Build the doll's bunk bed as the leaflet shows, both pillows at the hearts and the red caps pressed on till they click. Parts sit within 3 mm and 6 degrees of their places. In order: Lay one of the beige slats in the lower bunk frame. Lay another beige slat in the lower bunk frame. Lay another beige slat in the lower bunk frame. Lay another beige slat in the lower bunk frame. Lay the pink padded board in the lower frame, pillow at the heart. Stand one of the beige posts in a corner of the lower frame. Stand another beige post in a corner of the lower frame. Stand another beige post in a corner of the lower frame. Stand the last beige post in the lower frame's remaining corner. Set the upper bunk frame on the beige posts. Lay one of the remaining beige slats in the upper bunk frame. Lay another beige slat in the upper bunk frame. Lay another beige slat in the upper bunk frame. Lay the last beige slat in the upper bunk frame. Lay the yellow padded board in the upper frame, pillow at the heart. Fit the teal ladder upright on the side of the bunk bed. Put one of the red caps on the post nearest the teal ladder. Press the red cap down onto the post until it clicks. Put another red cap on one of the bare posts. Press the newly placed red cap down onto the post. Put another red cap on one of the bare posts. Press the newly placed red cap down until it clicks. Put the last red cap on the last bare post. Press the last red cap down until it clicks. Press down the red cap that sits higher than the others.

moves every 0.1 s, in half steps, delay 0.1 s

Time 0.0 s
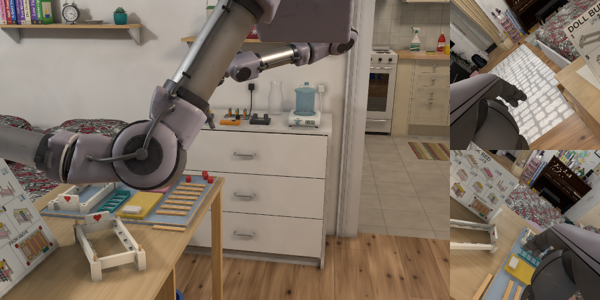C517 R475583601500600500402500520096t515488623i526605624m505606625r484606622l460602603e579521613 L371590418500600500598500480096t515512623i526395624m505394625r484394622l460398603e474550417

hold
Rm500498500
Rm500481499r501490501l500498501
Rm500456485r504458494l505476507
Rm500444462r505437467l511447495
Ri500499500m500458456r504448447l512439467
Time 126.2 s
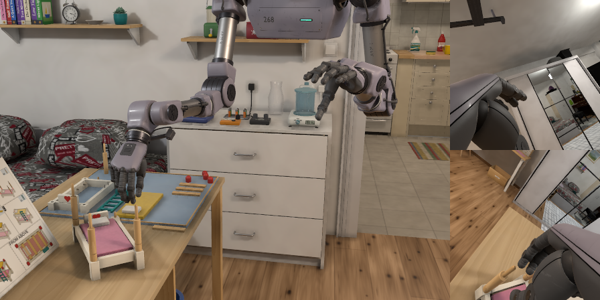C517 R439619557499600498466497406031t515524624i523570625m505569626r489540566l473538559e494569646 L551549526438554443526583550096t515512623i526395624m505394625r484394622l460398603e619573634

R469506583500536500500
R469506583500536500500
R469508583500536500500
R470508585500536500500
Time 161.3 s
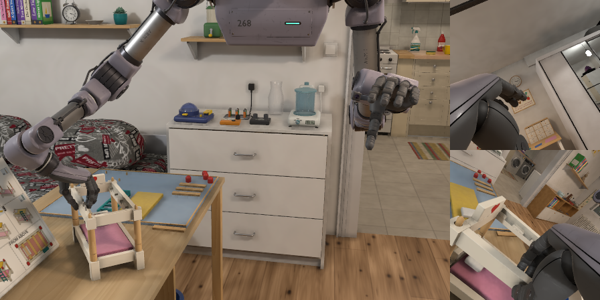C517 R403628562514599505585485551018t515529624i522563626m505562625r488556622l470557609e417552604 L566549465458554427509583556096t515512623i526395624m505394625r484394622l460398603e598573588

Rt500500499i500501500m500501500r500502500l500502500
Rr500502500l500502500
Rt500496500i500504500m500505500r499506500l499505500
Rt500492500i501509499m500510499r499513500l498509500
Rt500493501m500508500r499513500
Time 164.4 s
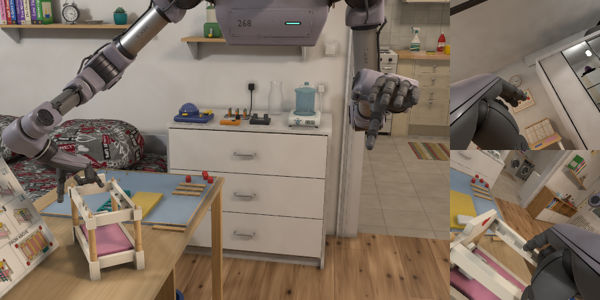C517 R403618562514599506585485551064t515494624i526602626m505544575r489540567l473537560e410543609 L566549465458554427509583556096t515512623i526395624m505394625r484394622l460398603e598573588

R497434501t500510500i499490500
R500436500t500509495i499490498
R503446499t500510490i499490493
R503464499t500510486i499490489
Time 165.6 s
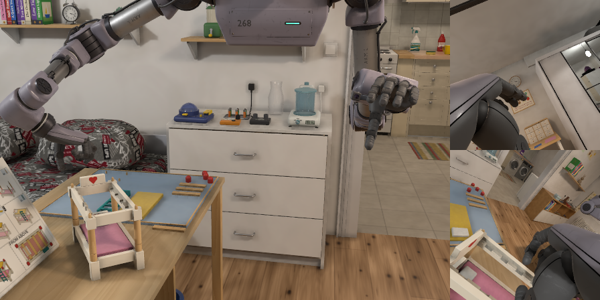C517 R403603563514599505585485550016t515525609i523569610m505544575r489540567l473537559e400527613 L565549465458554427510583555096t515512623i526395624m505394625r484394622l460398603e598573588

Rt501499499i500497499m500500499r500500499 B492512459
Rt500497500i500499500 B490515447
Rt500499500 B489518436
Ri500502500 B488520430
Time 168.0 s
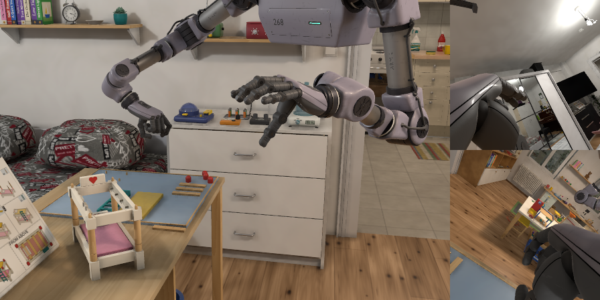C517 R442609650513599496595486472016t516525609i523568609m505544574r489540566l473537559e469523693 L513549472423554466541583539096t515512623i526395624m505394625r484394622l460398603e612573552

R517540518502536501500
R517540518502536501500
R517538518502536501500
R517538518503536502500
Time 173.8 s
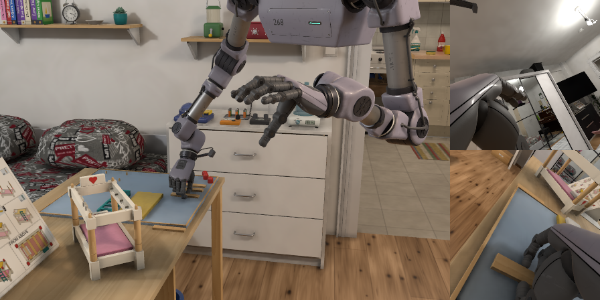C517 R463668670500600501463501407008t516529608i522561609m505544574r489540566l473537559e504546693 L513549472423554466541583539096t515512623i526395624m505394625r484394622l460398603e612573552

Rt500501499i500499499m500500499r500501499l500500499
Rt500502499i500498499m500500497r500500497l500500497
Rt501505499i500496499
Rm500500497r500500497
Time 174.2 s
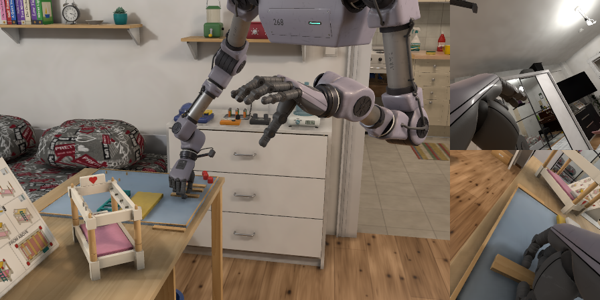C517 R463668670500600501463501407008t516529608i522561609m505544572r489540564l473537557e504546693 L513549472423554466541583539096t515512623i526395624m505394625r484394622l460398603e612573552

Rm500500497r500500497l500500498
Rt500504499i500496499m500500497l500500498
Rm500500497r500500497l500500498
Rm500500497l500501498
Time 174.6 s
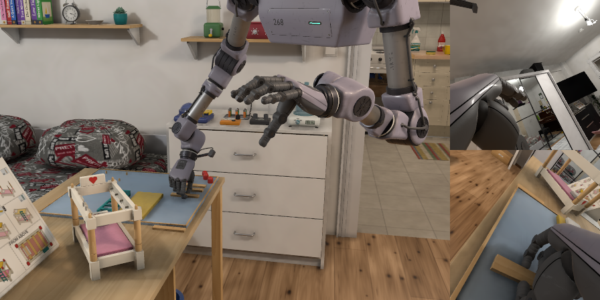C517 R463668670500600501463501407007t516530608i522560609m505544568r489540561l473537555e504546693 L513549472423554466541583539096t515512623i526395624m505394625r484394622l460398603e612573552

R499496502
R499488502m500500497r500501499
R498474499500498500500
R497460493r500501499l500501499
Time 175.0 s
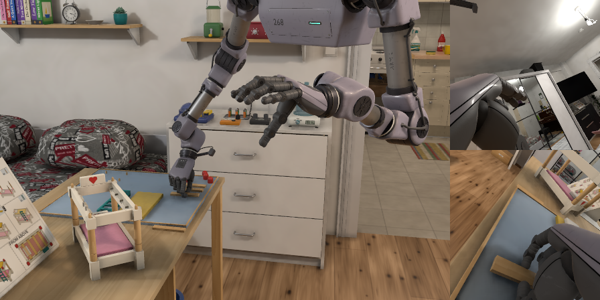C517 R462666670500600501464501407007t515530608i522560610m505544565r488541558l473538553e504545694 L513549472423554466541583539096t515512623i526395624m505394625r484394622l460398603e612573552

R492452476497496501500
R484446448494492501500
R476444424492488502500
R473442417492486502500
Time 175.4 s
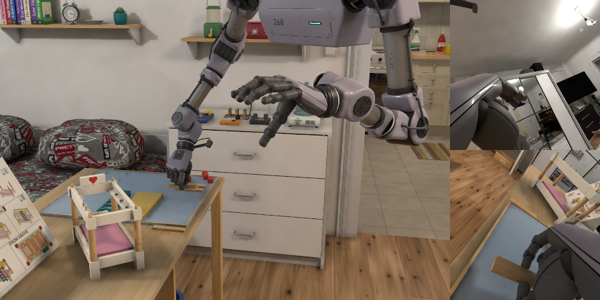C517 R460656663499600499468499405007t515530608i522560610m505544564r488541558l472539552e502537700 L513549472423554466541583539096t515512623i526395624m505394625r484394622l460398603e612573552

R473442417492486502500
R473440415491486503500
R472440412491486503500
R471440413491486503500
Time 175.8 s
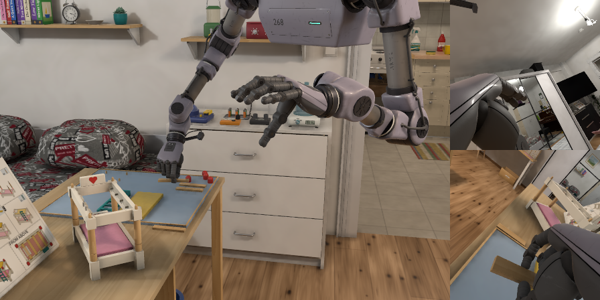C517 R454642643498600492479492403007t515530608i522560610m505544564r488541558l472539552e497532702 L513549472423554466541583539096t515512623i526395624m505394625r484394622l460398603e612573553

R473442415491486503500
R471440413491486503500
R471442411492486502500
R471448411492486502500
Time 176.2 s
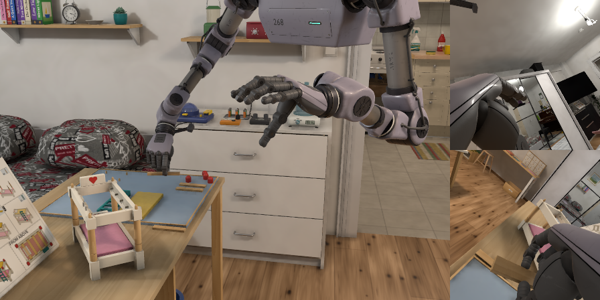C517 R448629625498599486489486402007t515530608i522560610m505544564r488541558l472539552e493532700 L513549472423554466541583539096t515512623i526395624m505394625r484394622l460398603e612573553

R470454408489484502500
R468460404489484502500
R466468403489484502500
R468476400489484502500
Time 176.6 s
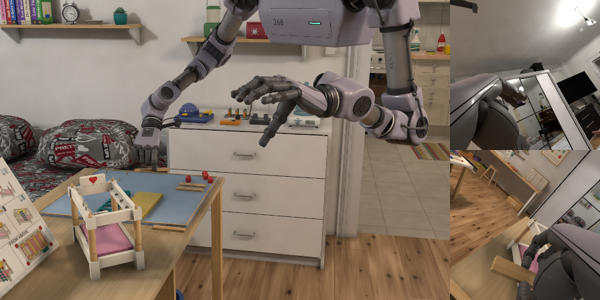C517 R443622608498598480499480402007t515530608i522560610m505544564r488541558l472539552e491540695 L513549472423554466541583539096t515512623i526395624m505394625r484394622l460398603e612573553

R467482399491484503500
R465490397491484503500
R465496397491482503500
R465498397489482502500
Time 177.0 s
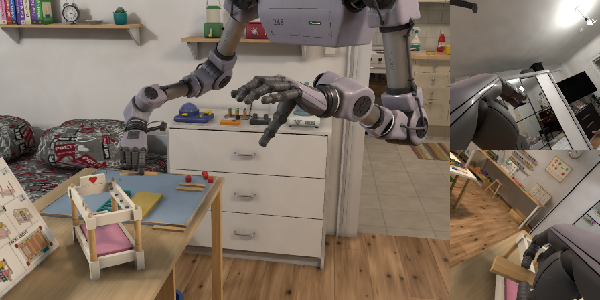C517 R435619584499596472513472405007t515530608i522560610m505544564r488541558l472539552e490560671 L513549472423554466541583539096t515512623i526395624m505394625r484394622l460398603e611573553

R466500400491484503500
R466504400491484503500
R468508404491484503500
R469512410491486503500
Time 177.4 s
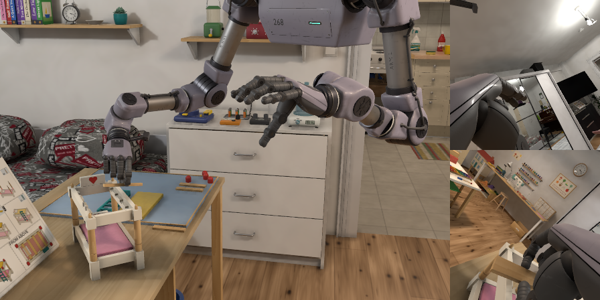C517 R429619563502594465525465410007t515530608i522560610m505544564r488541558l472539552e484567646 L513549472423554466541583539096t515512623i526395624m505394625r484394622l460398603e611573553

R474516423493488503500
R481516439494490501500
R486510460496494502500t502503499i500496497r500501499
R494504484
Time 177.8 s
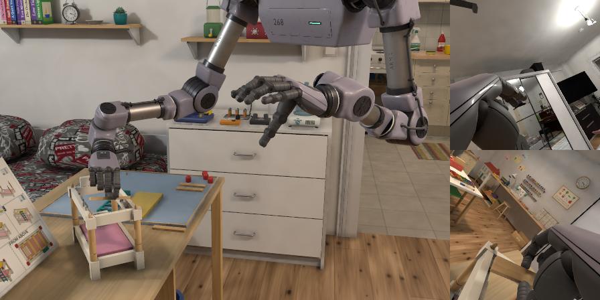C517 R425622549503592460532461413007t515530608i522560609m505544564r488541558l472539552e479566629 L513549472423554466541583539096t515512623i526395624m505394625r484394622l460398603e612573553

hold
hold
hold
R500508500502498501500
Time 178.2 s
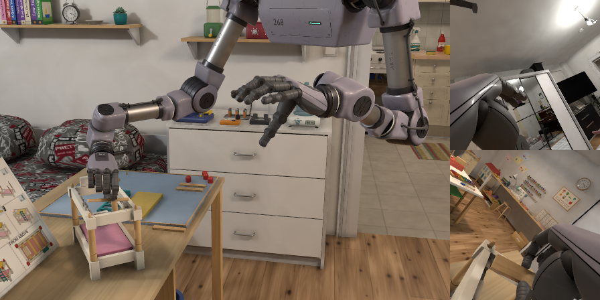C517 R424622549503592461532462413007t516530608i522560609m505544564r488542557l472539552e479566628 L513549472423554466541583539096t515512623i526395624m505394625r484394622l460398603e612573552

R502516501
R503516499502498501500
R504514501
R503512502
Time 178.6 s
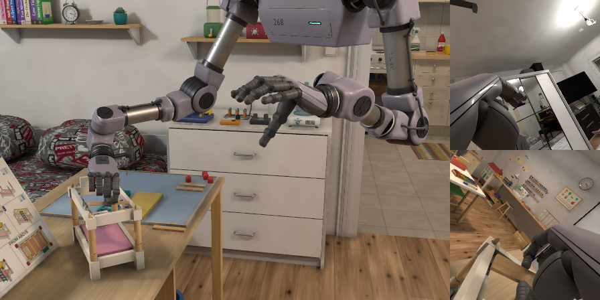C517 R425625549503592462534463413007t516530608i522560609m505544564r488542557l472539552e478566627 L513549472423554466541583539096t515512623i526395624m505394625r484394622l460398603e612573552

R503512502
R502512501504500493500
R501512498507500486500
R497510498509500482500
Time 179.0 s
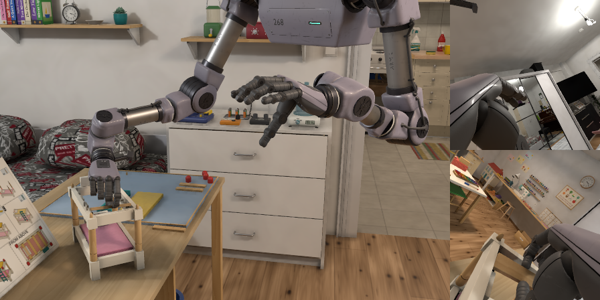C517 R426628549507593464532464412007t516530608i522560609m505544564r488542557l472539552e477565625 L513549472423554466541583539096t515512623i526395624m505394625r484394622l460398603e612573553

R496508499509500482500
R496504502506500487500
R496502502
R498502503503500499500
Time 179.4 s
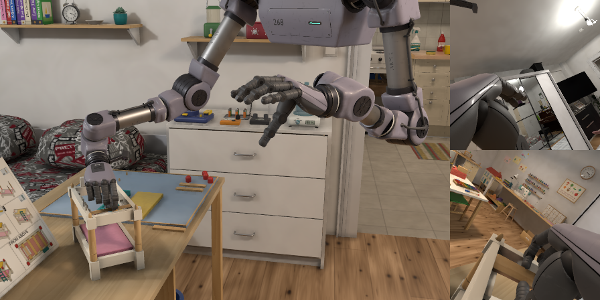C517 R425629549515593468529465411007t516530608i522560609m505544564r488542557l472539552e474563621 L513549472423554466541583539096t515512623i526395624m505394625r484394622l460398603e612573553

R499502502
R500502500502500501500
R500502500502500501500
R500502500
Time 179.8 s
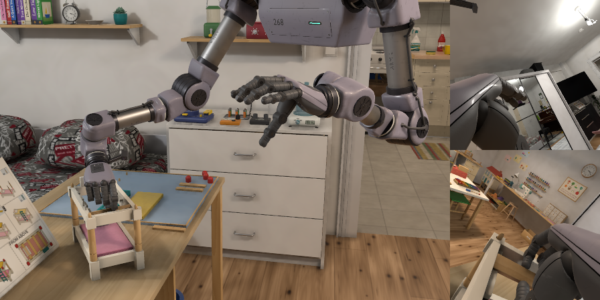C517 R425630550515594469529466410007t516530608i522560609m505544564r488542557l472539552e473563621 L513549472423554466541583539096t515512623i526395624m505394625r484394622l460398603e612573552

hold
hold
hold
Rt500502499i500498499
Rt500501500i500499500
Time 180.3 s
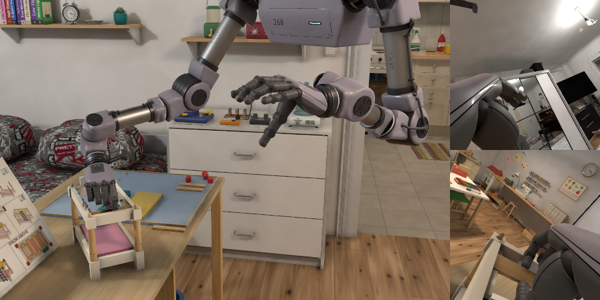C517 R425630550515594470529466410008t516530608i522560609m505544564r488542557l472539552e473563620 L513549472423554466541583539096t515512623i526395624m505394625r484394622l460398603e612573552

Rt500499500i500501500
hold
Rt500498500i500501500
Rt500498500i500501500
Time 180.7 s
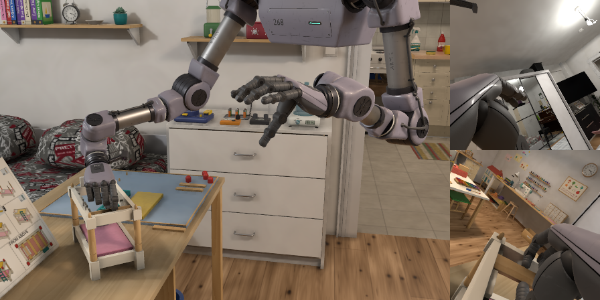C517 R425630550515594470529466410010t516528608i522562609m505544564r488542557l472539552e473563620 L513549472423554466541583539096t515512623i526395624m505394625r484394622l460398603e612573552

Rt500497500i500503500
Rt500498500
hold
Ri500501500m500500503r500499503l500499502
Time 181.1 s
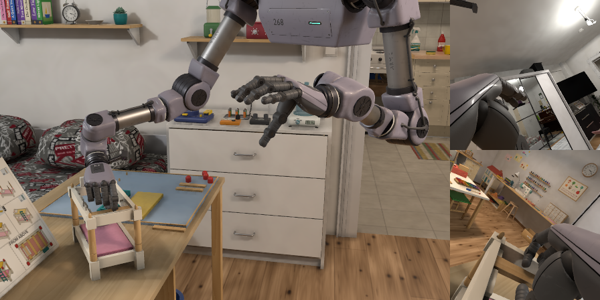C517 R425630550515594470529466410013t516526608i522564609m505544564r488542557l472539552e473563620 L513549472423554466541583539096t515512623i526395624m505394625r484394622l460398603e612573552

Rt500501500i500501500m500500506r500499505l500499504
Rm500499507r500498506l500499505
Rm500500506r500499505l500499504
Rm500500504r500499504l500499503
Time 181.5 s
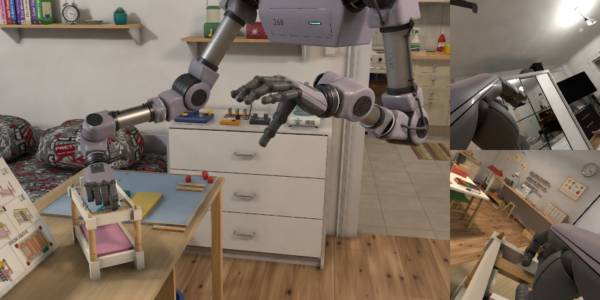C517 R425630550515594470529466410013t516527608i523565609m505543570r489540562l473538557e473563620 L513549472423554466541583539096t515512623i526395624m505394625r484394622l460398603e612573552

Rm500500503r500500503
R500488500
R500466500m500500501
R503456509506504494500
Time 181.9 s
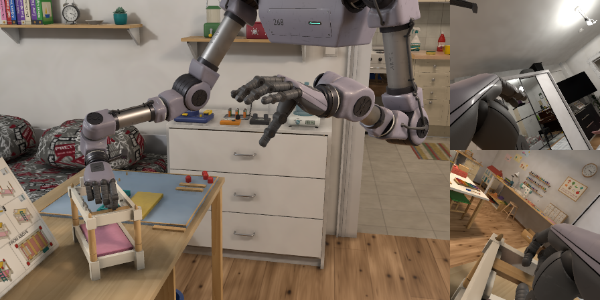C517 R425628550515594470529466410013t516527608i523566609m505543574r489540566l473537559e474563621 L513549472423554466541583539096t515512623i526395624m505394625r484394622l460398603e612573552

R512462522514512486500
R519474532520518477500
R521480538522520474500
R519482539522520474500
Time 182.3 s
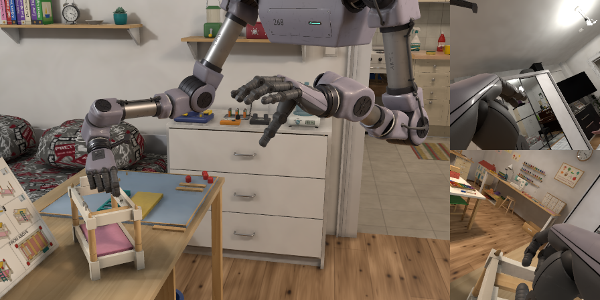C517 R428620556525595480515476404013t516527608i523566609m505543574r489540566l473537559e478566629 L513549472423554466541583539096t515512623i526395624m505394625r484394622l460398603e612573552

R518484538522522474500
R522486539522522474500
R519488539524522475500
R519490539524522475500
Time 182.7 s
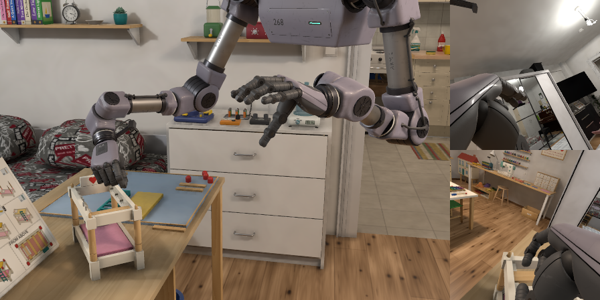C517 R432617564537592489498489401013t516527608i523566609m505543574r489540566l473537559e480567635 L513549472423554466541583539096t515512623i526395624m505394625r484394622l460398603e612573552

R519492537523524477500
R519496539524524478500
R521500540524526478500
R521500538524526478500
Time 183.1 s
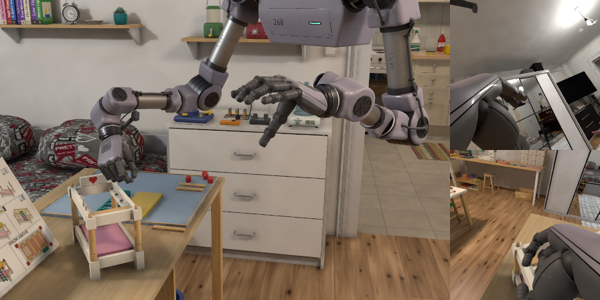C517 R437616573552585497479510403013t516527608i523566609m505543574r489540566l473537559e482567643 L513549472423554466541583539096t515512623i526395624m505394625r484394622l460398603e612573552

R519502539523526479500
R518502538523526479500
R518502538522526481500
R517502540524528482500
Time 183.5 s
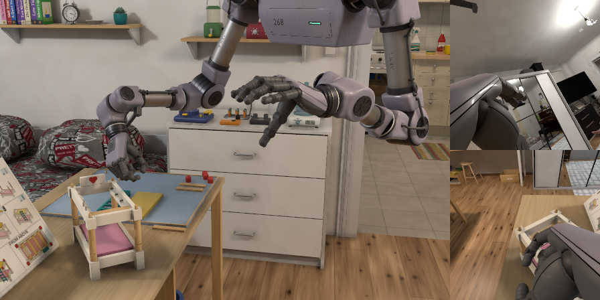C517 R442616581563577500464530412013t516527608i523566609m505543574r489540566l473537559e485566650 L513549472423554466541583539096t515512623i526395624m505394625r484394622l460398603e612573552

R517502540524528482500
R515502539524528485500
R516500537523528487500
R516502537523530487500
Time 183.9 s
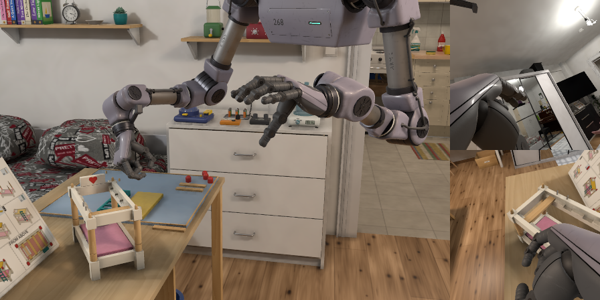C517 R445616588570571499453546425013t516527608i523566609m505543574r489540566l473537559e486565655 L513549472423554466541583539096t515512623i526395624m505394625r484394622l460398603e612573552

R515502539523530487500
R515502539523530487500
R517500540525530488500
R516502542525530488500
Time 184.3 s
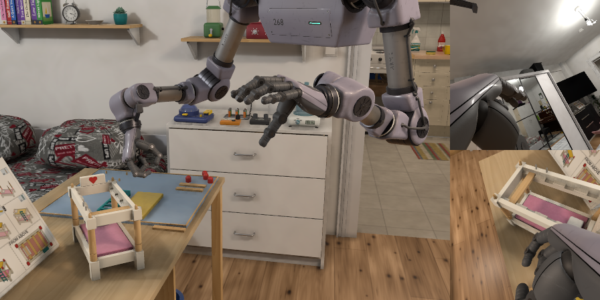C517 R448616597577564494443564449013t516527608i523566609m505543574r489540566l473537559e489563665 L513549472423554466541583539096t515512623i526395624m505394625r484394622l460398603e612573552

R515502539523530487500
R514504540522530488500
R514506540523530491500
R514508543523532491500
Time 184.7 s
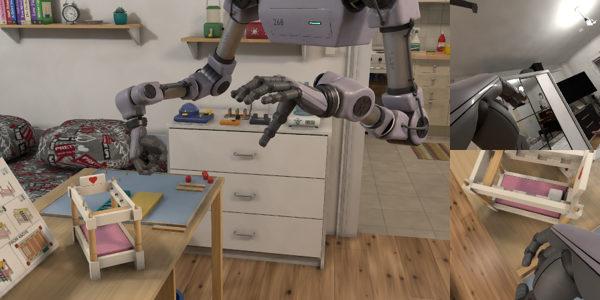C517 R451617605579560487439575474013t516527608i523566609m505543574r489540566l473537559e490559672 L513549472423554466541583539096t515512623i526395624m505394625r484394622l460398603e612573552

R514510543523532494500
R512512547522532496500
R512514547521532497500
R512516547520532499500
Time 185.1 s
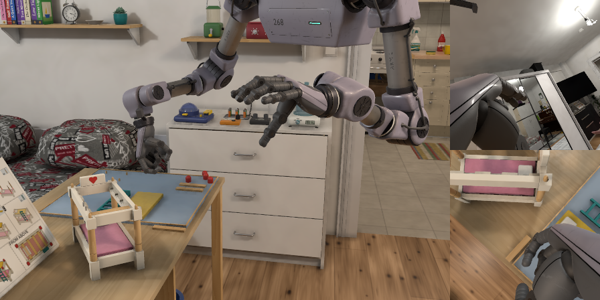C517 R454619613578559479439579497013t516527608i523566609m505543574r489540566l473537559e492556678 L513549472423554466541583539096t515512623i526395624m505394625r484394622l460398603e612573552

R512518547522532500500
R512520547521532502500
R512522547519532503500
R511524548521532504500
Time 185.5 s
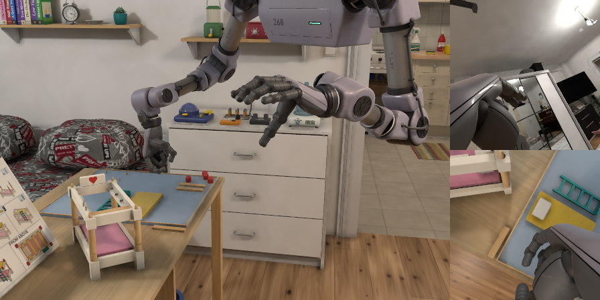C517 R456622622572563471441577523013t516527608i523566609m505543574r489540566l473537559e495551685 L513549472423554466541583539096t515512623i526395624m505394625r484394622l460398603e612573552

R509524547520532506500
R509526544519530508500
R509526547519532508500
R509526547519532508500
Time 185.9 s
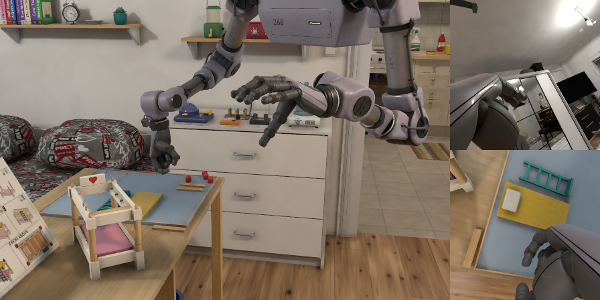C517 R457628632561571465445570546013t516527608i523566609m505543574r489540566l473537559e499548690 L513549472423554466541583539096t515512623i526395624m505394625r484394622l460398603e612573552

R509526547522530507500
R509528547522530507500
R511528545519530508500
R511526545519530508500
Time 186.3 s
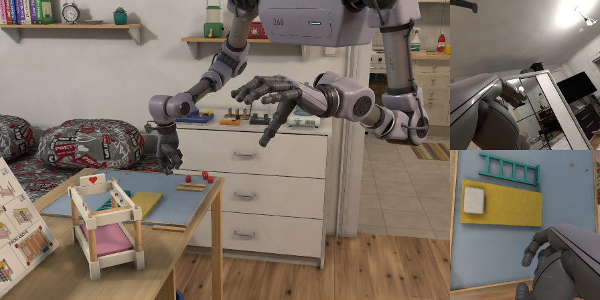C517 R458634641549579463455559567013t516527608i523566609m505543574r489540566l473537559e505548692 L513549472423554466541583539096t515512623i526395624m505394625r484394622l460398603e612573552

R511526545521532509500
R510526543521530509500
R509528544521530509500
R509528544519530508500
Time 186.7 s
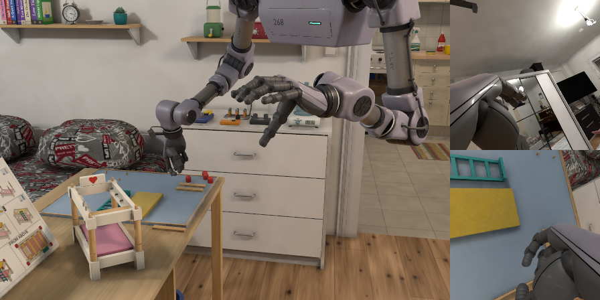C517 R460640651536587465468546583013t516527608i523566609m505543574r489540566l473537559e510549692 L513549472423554466541583539096t515512623i526395624m505394625r484394622l460398603e612573552

R509528544519530508500
R511528545521532509500
R509526544521530509500
R508526542519530508500
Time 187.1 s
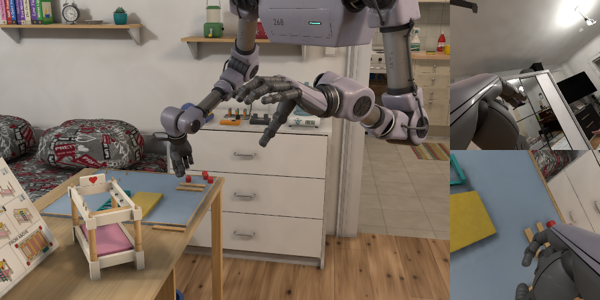C517 R461646661523593471486533593013t516527608i523566609m505543574r489540566l473537559e515551689 L513549472423554466541583539096t515512623i526395624m505394625r484394622l460398603e612573552

R507526543519530508500
R509528544521532509500
R508528542522532507500
R508528542520530506500
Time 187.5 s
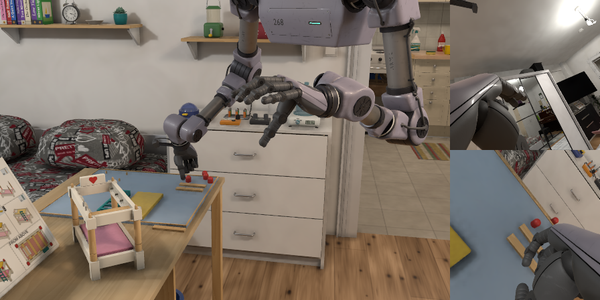C517 R462651670512597480506519598013t516527608i523566609m505543574r489540566l473537559e517554686 L513549472423554466541583539096t515512623i526395624m505394625r484394622l460398603e612573552

R507528543519530508500
R506520535516524508500
R505512518
hold
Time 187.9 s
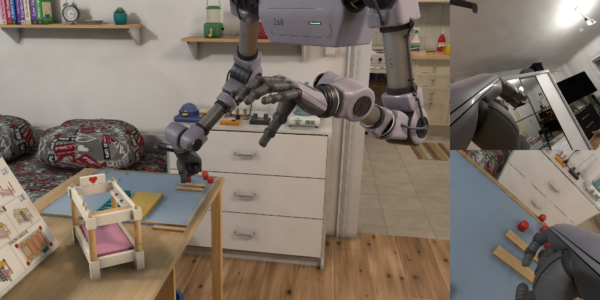C517 R463656678505599490524508597013t516527608i523566609m505543574r489540566l473537559e517558682 L513549472423554466541583539096t515512623i526395624m505394625r484394622l460398603e612573553

hold
hold
R502510516509512501500
R506520531515524503500
R505522532516526506500
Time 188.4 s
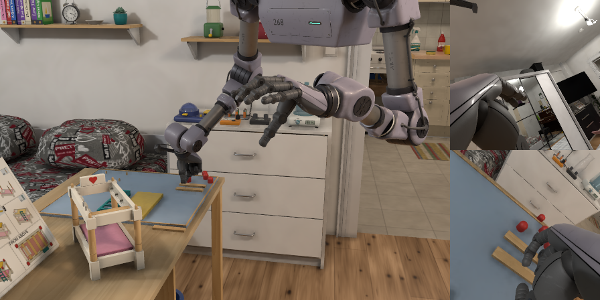C517 R464657680504600493526506596013t516527608i523566609m505543574r489540566l473537559e517559681 L513549472423554466541583539096t515512623i526395624m505394625r484394622l460398603e612573552

R505516525511520505500
R503510514506510502500
hold
hold
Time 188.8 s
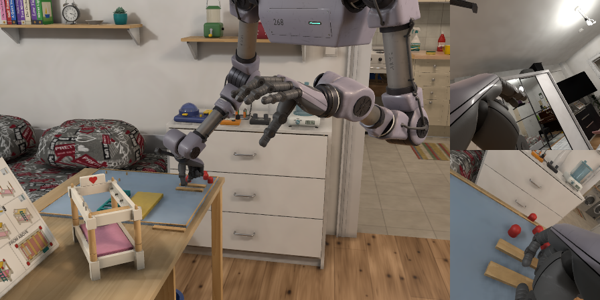C517 R464661685501600500540499592013t516527608i523566609m505543574r489540566l473537559e515561677 L513549472423554466541583539096t515512623i526395624m505394625r484394622l460398603e612573553

hold
R500516500502500501500t499498500i500502500
R501530498
R502528494t500499500
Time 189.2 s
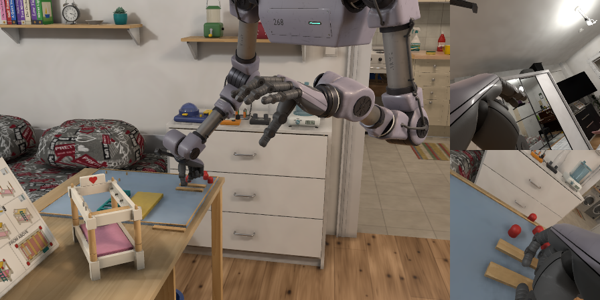C517 R464662685501600501540499592013t516527608i523566609m505543574r489540566l473537559e515562676 L513549472423554466541583539096t515512623i526395624m505394625r484394622l460398603e612573552

R500518493
R497508493
R497506493
R499506494
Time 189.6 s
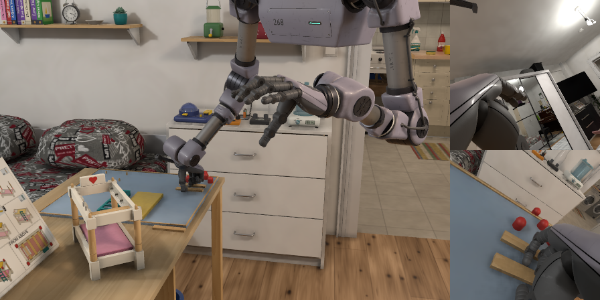C517 R464666684500600501540499592015t516526608i523568609m505543574r489540566l473537559e514564672 L513549472423554466541583539096t515512623i526395624m505394625r484394622l460398603e612573553

R499508497
R499506497
hold
hold
